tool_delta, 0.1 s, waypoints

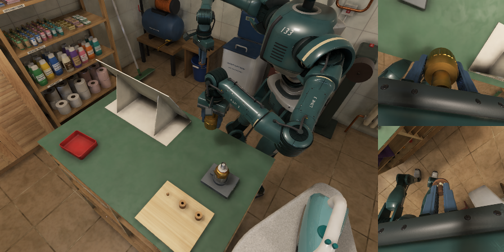R 70 606 983, 0 100 1, -52 0 85, 11. L 95 652 607, 0 100 -1, -86 1 50, 55. Base. Camera 805, 1 75 67, 100 -1 0

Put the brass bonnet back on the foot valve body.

R500499500500500500498 L558450477500500432489 B500500500
